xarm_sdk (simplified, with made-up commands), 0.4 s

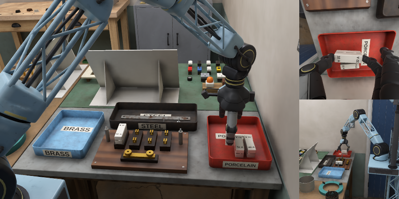R 580 -524 73, 0 0 -100, 100 -4 0, 77, tips 0 -54 176, 30 98 175, 0 47 178, -30 98 175. Camera -278 -450 686, 84 20 -50, 20 -98 -6
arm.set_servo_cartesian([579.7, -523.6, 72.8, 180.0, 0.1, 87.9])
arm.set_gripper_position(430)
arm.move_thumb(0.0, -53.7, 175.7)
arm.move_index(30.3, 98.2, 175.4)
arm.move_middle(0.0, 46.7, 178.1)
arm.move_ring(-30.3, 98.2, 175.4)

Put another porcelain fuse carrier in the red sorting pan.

arm.set_servo_cartesian([579.9, -522.8, 37.9, 180.0, 0.1, 87.4])
arm.set_gripper_position(344)
arm.move_thumb(0.0, -27.7, 171.7)
arm.move_index(30.3, 98.1, 175.5)
arm.move_middle(0.0, 7.6, 168.1)
arm.move_ring(-30.3, 98.1, 175.5)
